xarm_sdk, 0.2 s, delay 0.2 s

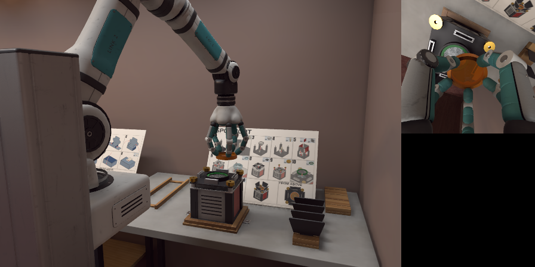R 560 -163 1033, 1 -1 -100, -50 -87 1, 53, tips 0 -35 145, 34 -11 146, 21 28 145, -20 28 146, -35 -12 146. Base. Camera -399 -443 1262, 92 36 -17, 36 -93 -1
arm.set_servo_cartesian([560.0, -163.2, 1033.1, 179.6, -0.6, -29.7])
arm.set_gripper_position(287)
arm.move_thumb(0.0, -34.6, 145.3)
arm.move_index(34.1, -11.4, 146.1)
arm.move_middle(20.6, 27.6, 145.3)
arm.move_ring(-20.4, 28.3, 146.0)
arm.move_little(-35.0, -11.7, 145.9)
base.move(0.0, 0.0, 0.0)

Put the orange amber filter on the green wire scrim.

arm.set_servo_cartesian([546.0, -134.5, 995.2, 179.8, -0.1, -29.8])
arm.set_gripper_position(208)
arm.move_thumb(0.0, -24.6, 141.3)
arm.move_index(15.1, -5.2, 137.9)
arm.move_middle(10.6, 14.7, 138.2)
arm.move_ring(-8.5, 12.4, 137.9)
arm.move_little(-17.0, -5.7, 138.9)
base.move(-0.2, 0.2, 0.0)
